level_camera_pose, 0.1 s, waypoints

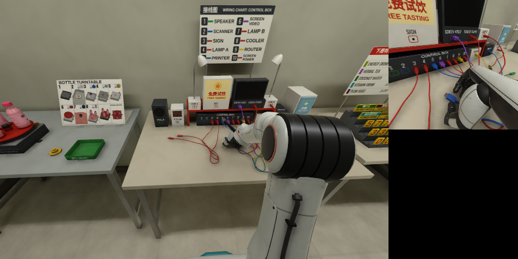R 212 619 709, -35 86 36, 70 -2 72, 15, tips 24 40 154, 25 93 156, 9 62 105, -14 57 93, -30 55 84. Base. Head -3 37. Camera 622, 0 60 80, 100 0 0
R553655427465586536570498572015t500500500i500500500m500500500r500500500l500500500 B500500500 E500500

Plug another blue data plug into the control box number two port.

R553655427464586537570498571016i499500500 E500502
